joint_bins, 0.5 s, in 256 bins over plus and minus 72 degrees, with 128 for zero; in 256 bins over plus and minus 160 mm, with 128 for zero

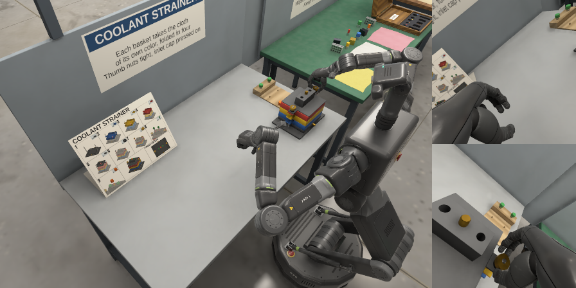R joints 130 76 -117 131 72 -68 56, 412 -284 158, 0 0 -100, 100 5 0, 29, tips 15 25 124, 24 69 125, 6 69 125, -10 40 66, -21 39 60. L joints 54 76 -32 131 76 -79 42, 397 280 163, -1 -9 -100, -99 17 0, 28, tips 15 -25 124, 24 -68 125, 6 -69 125, -10 -40 66, -22 -39 59. Torso joints 272. Base. Camera -93 1021 1188, 45 -48 -75, -73 -68 0

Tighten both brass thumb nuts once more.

128 128 128 128 128 128 128 68 127 127 128 129 128 128 128 128 128 128 128 128 128 128 128 128 128 128 128 128 128 128 76 128 128 128 128 128 128 128 128 128 128 128 128 128 128 128 128 128 128 128
